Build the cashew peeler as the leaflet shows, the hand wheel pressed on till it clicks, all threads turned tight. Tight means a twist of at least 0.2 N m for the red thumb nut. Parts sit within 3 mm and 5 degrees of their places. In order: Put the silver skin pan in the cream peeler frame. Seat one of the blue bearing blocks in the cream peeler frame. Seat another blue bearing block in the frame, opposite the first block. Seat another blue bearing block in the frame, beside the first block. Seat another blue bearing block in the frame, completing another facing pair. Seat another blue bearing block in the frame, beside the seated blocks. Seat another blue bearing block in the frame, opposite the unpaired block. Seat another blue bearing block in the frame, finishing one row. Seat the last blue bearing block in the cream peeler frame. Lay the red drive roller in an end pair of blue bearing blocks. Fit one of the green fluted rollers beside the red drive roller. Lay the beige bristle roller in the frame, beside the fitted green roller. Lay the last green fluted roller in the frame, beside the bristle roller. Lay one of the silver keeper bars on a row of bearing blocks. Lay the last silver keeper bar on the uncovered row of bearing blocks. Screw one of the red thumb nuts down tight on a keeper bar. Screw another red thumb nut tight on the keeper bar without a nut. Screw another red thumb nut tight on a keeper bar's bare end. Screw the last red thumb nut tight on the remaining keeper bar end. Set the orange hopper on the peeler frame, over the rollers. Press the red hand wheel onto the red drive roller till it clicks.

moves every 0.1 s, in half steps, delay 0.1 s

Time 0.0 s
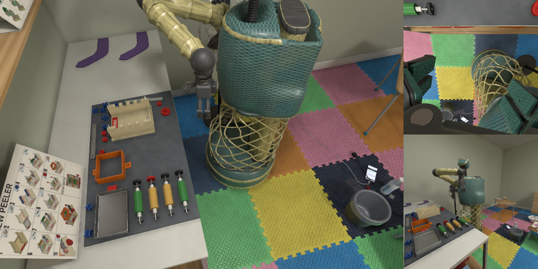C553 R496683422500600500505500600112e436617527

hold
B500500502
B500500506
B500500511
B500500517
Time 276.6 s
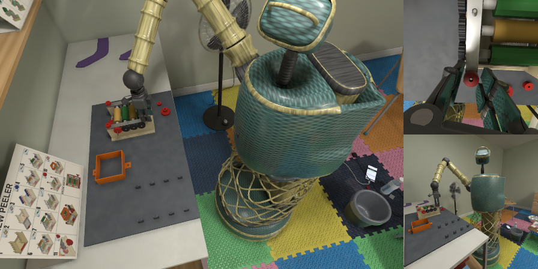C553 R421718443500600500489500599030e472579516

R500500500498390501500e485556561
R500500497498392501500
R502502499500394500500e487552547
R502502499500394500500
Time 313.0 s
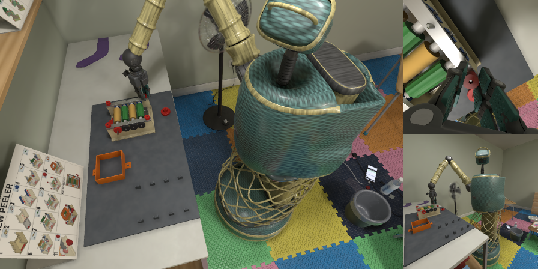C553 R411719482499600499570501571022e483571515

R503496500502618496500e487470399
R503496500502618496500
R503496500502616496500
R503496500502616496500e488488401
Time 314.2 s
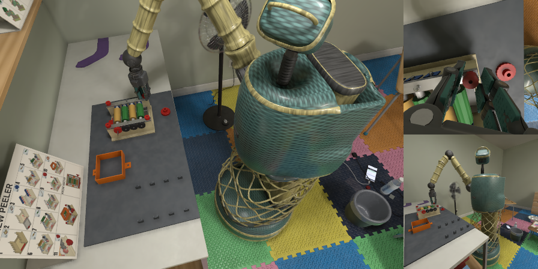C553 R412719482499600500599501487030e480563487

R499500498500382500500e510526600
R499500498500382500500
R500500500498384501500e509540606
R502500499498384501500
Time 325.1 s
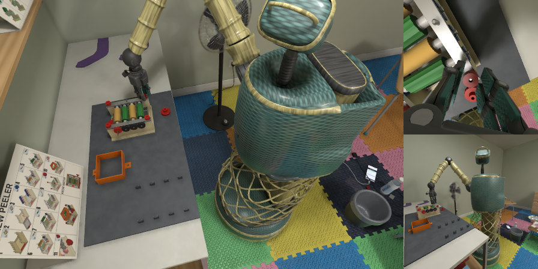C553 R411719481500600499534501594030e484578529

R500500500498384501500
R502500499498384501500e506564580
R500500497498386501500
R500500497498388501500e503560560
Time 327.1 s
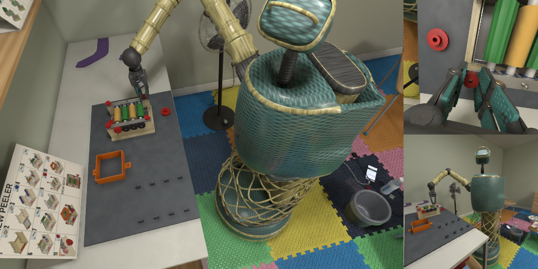C553 R411719482499600499400500509022e486602556

R502498499500608497500
R502498499500610497500e495446450
R502498499502612496500e493444444
R502498499502614496500
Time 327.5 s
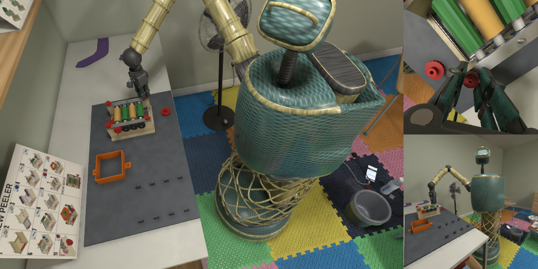C553 R411719482499600499431500572022e486593548

R502498499500616497500e494440427
R503498497500618497500
R502498499500618497500e493442413
R503498497502618496500
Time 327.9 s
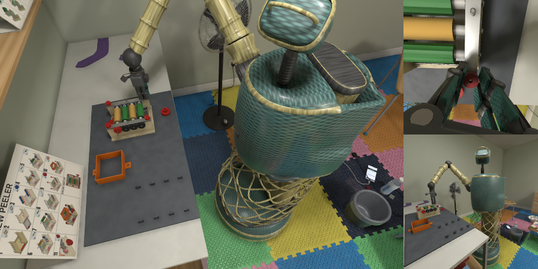C553 R411719482499600499513501599022e485580532

R502498499502616496500e490450402
R502498499502616496500e490456402
R502498499502618496500e487460396
R502498499503618497500e488466394
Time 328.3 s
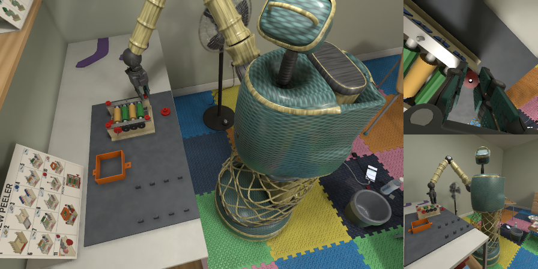C553 R411719482499600499585501552022e483569512

R500498497503616497500
R500498497502616496500
R500496497502602496500e487486412
R500496497502558496500
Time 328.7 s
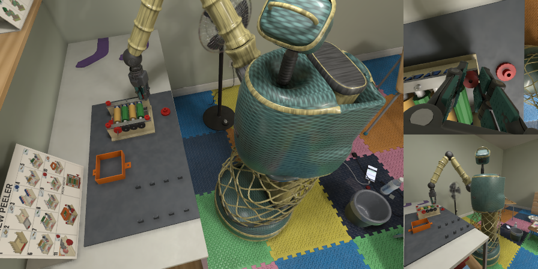C553 R411719482499600499594501465022e481563490

hold
hold
R502496499500448500510
R502496499500398500508e512512584
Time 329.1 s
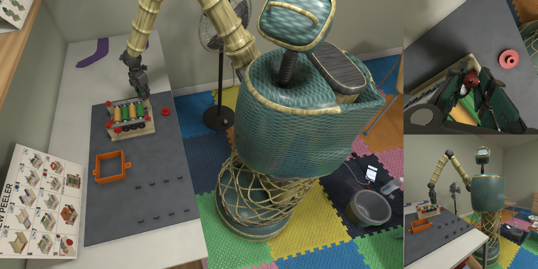C553 R411719482500600500582500442022e480562483

R502496499498382501500
R500500500498380501500e512526606
R499502498500382500500
R499500498500382500500e509540606
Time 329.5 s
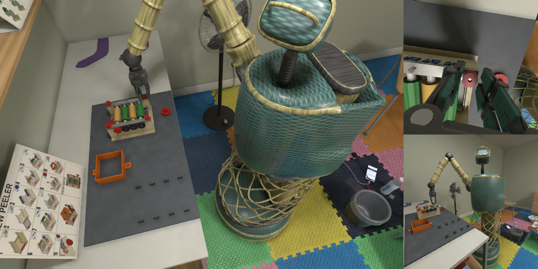C553 R412719482500600500598500521030e482566503

R502500499498382501500
R501500502498384501500e510552603
R500500500500384500500
R500500497500384500500e507560590
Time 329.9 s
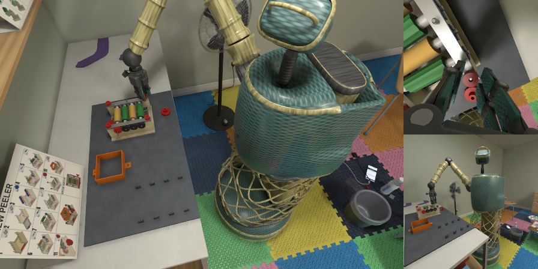C553 R412719482500600500544500590030e484576526

R500500497498384501500
R500500500498384501500e505564576
R500500500498384501500
R500500497498388501500e501560558
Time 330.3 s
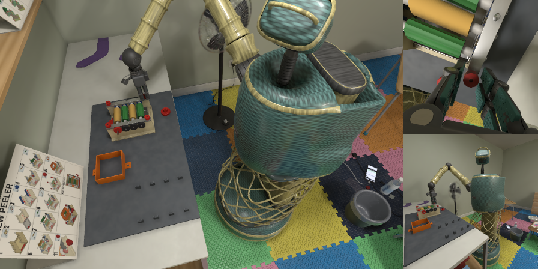C553 R411719482500600500458500591030e486589544

R500500497500390500500e501558551
R502500499500392500500
R502500499498394501500e503548539
R500500497498394501500
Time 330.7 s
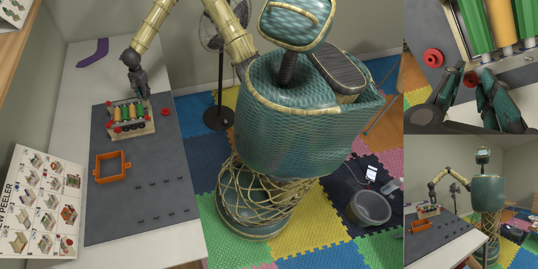C553 R411719482500600500402500518030e486604557

R502500499498394501500e500544531
R499500498500396503500
R502500499500412503500e502534522
R502500499500450500500
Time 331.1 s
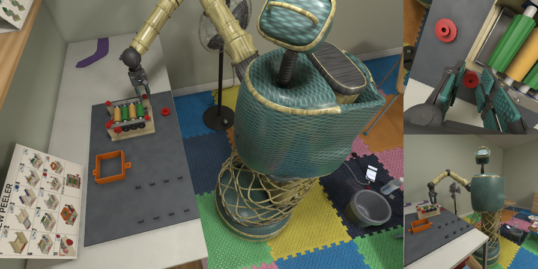C553 R411719482500600500418500443030e486613563

hold
hold
hold
R502498499500546500470
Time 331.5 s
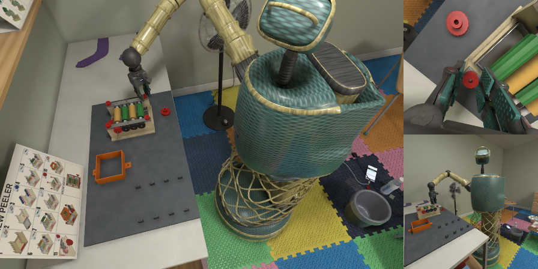C553 R411719482500600500427500432030e486614563

R502498499500590500500e500470482
R500498497502604499500
R502498499502606499500e498460473
R502498499502606499500
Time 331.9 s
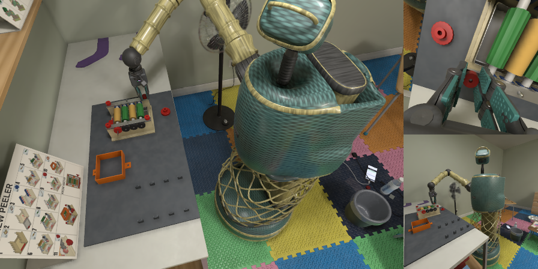C553 R411719482500600500401500489023e486606558

R502498499500606497500e499454464
R502498499500606497500
R502498499500608497500e498448453
R502498499500610497500e497448449
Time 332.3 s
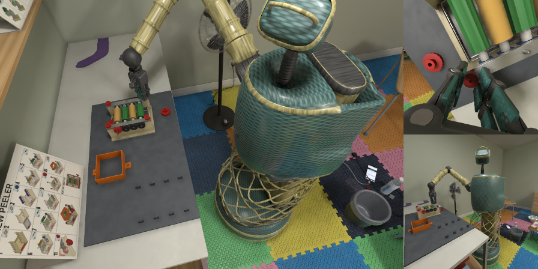C553 R411719482499600500418500557022e486597552

R502498499500614497500e495444440
R502498499500616497500e494442433
R502498499500616497500
R502498499500616497500e493442415
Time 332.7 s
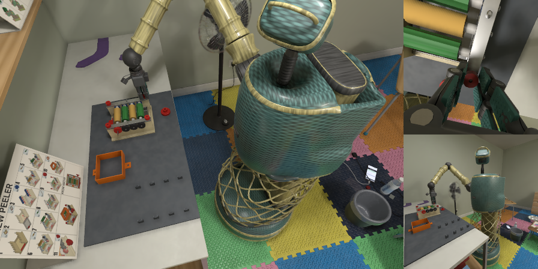C553 R411719482499600499490501599022e485585539

R502498499502616496500e492446411
R502498499502614496500e489448405
R502498499503614497500e490452400
R502498499503616497500
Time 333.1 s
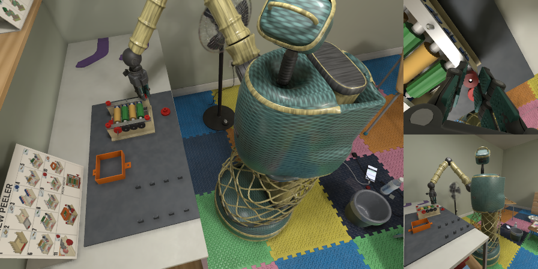C553 R411719482499600498570502571022e484573520

R502498499502616496500e486464395
R502498499502616496500
R502498499502616496500e487478399
R502496499502614496500
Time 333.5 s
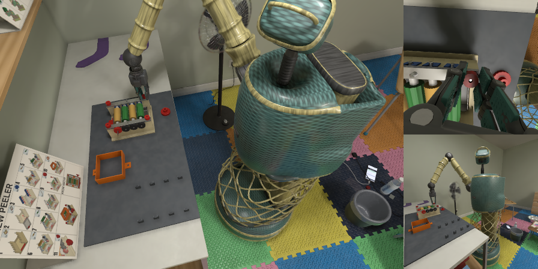C553 R411719482499600499598501479022e481564492

R502496499502614496500e487488405
R500496500500616497500
R500496500500616497500
R500496500502600499500e490502418
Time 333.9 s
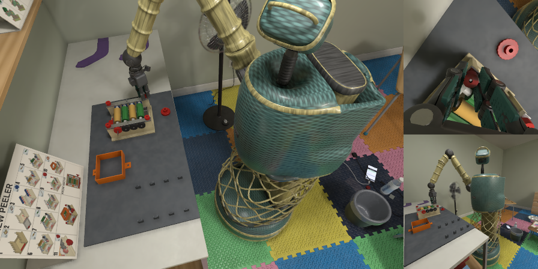C553 R412719482499600499556500417023e479562478

R502500499501456502500
hold
hold
hold
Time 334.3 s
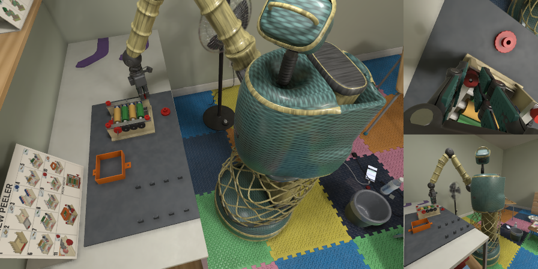C553 R411719482499600500552500415022e479562475

hold
R500498500499520498500
R500498500499542498500e497500477
R500498500500534500500
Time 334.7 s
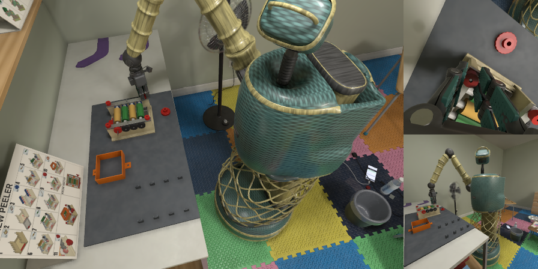C553 R411719482500600499544499410022e479562473

hold
hold
R500498500500504500511
hold
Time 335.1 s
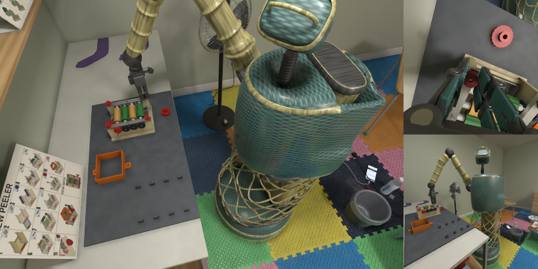C553 R411719482499600499535499406022e479562472

hold
R502500499500500500500
R502496499
R500474500e515490475
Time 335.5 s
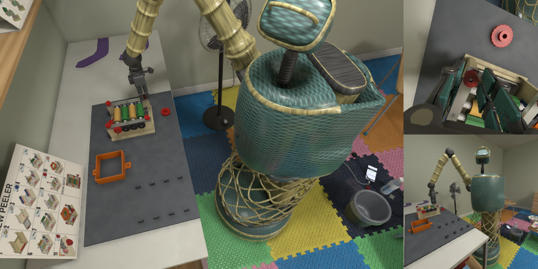C553 R412719482499600499534499406033e479562472

R501454494500498500500e528480462
R495454465500490500500e528482464
R488466435500480500500e519488466
R481486414500468500500e505498468
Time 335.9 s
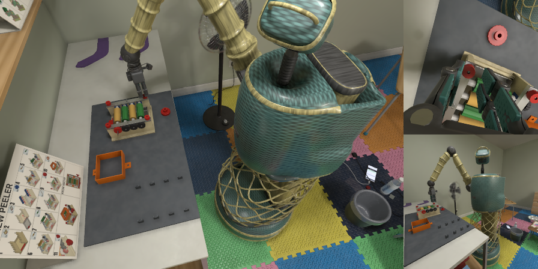C553 R411711479499600499537499407033e484558466

R480500400500460500500e493506472
R481506394500456500500e486510473
R480506397500456500500e484510474
R480506397500456500500
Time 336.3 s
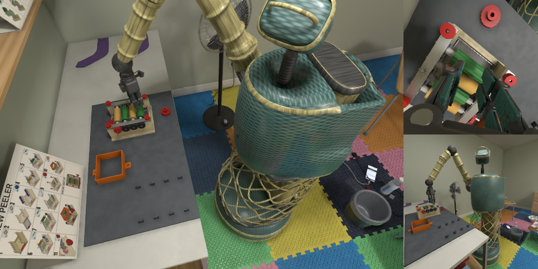C553 R407710455500600500565500424033e482560457

R479508396497456500500
R479506396497454500500
R480506397498454501500e477518478
R480508397498456501500e474520478
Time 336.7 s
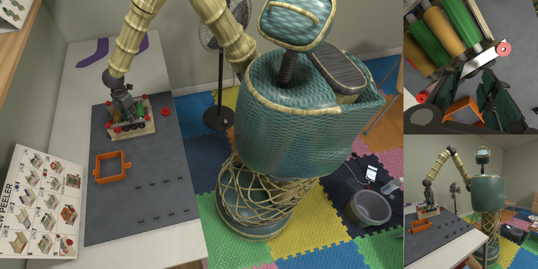C553 R402712432501600500587499450033e478563449

R479506398498456501500e474522475
R479506398498456501500e473524473
R480508397498456501500e470528473
R481522402500456500500e463534471
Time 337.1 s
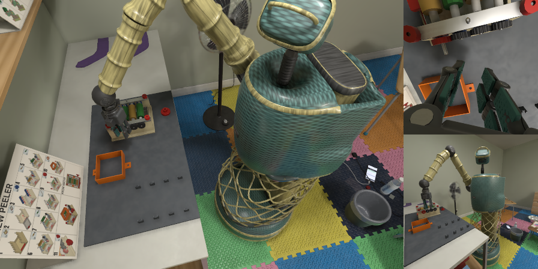C553 R398713412500600500598500478033e473567444

R482534409500458500500
R487550431498462501500
R492560455498468501500
R495554478497476500500
